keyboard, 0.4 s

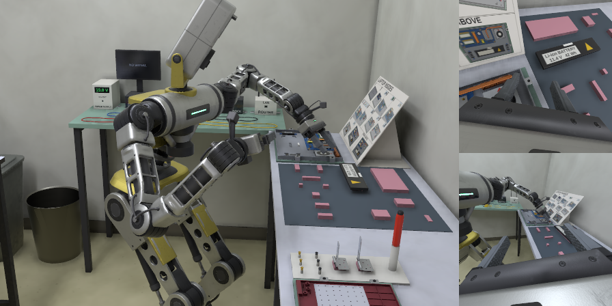R 73 407 1309, 38 8 92, 87 -36 -32, 110. L 372 553 1711, 59 68 -43, -59 0 -81, 63. Base. Camera 1415, 1 32 95, 100 -2 0

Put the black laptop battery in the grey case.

L> d15 r2 s46 e16 l1
